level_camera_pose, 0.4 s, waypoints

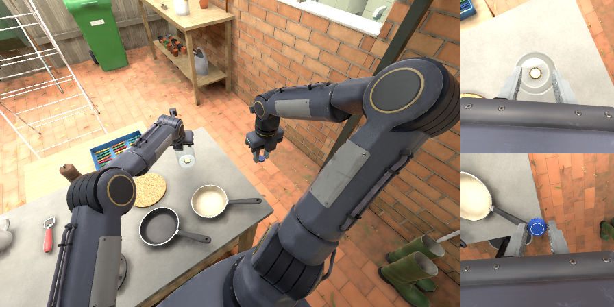R 107 572 463, 0 100 0, 90 0 44, 31. L -198 660 600, -3 88 47, 100 0 6, 45. Base. Head -35 50. Camera 784, 0 77 64, 100 0 0
R527643366500600500590500544031 L450665400497588547600500506045 B500500500 E500500

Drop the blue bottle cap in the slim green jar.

R527643366500600500590500544029 L450660398497589545600500509045 E501500
